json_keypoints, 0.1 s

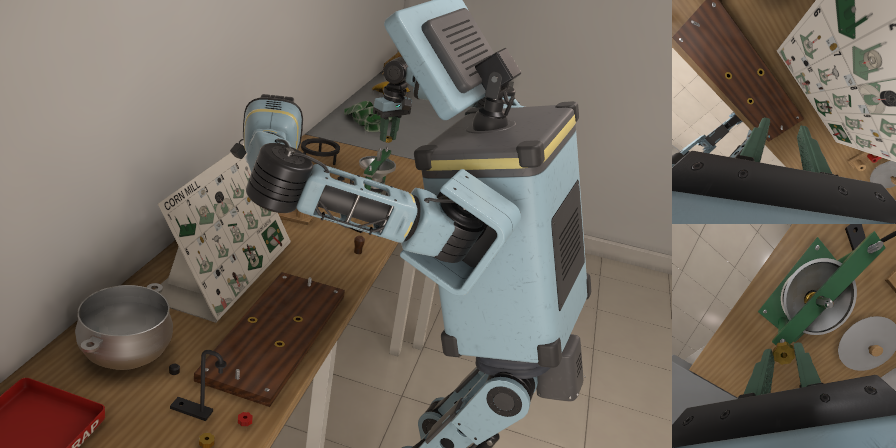R 515 -561 200, 0 1 -100, 45 89 1, 29. L 476 179 278, 1 0 -100, 76 -65 1, 39. Base. Camera -292 1449 1020, 38 -80 -47, -88 -47 10
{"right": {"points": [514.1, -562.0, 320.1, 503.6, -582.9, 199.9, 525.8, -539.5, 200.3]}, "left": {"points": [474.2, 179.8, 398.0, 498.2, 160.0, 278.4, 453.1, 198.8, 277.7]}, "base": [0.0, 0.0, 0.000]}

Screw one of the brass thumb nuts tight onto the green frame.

{"right": {"points": [513.5, -562.6, 314.1, 509.5, -571.0, 194.0, 518.8, -552.8, 194.2]}, "left": {"points": [474.1, 179.9, 398.0, 498.2, 160.1, 278.4, 453.1, 198.9, 277.7]}, "base": [0.0, 0.1, 0.000]}
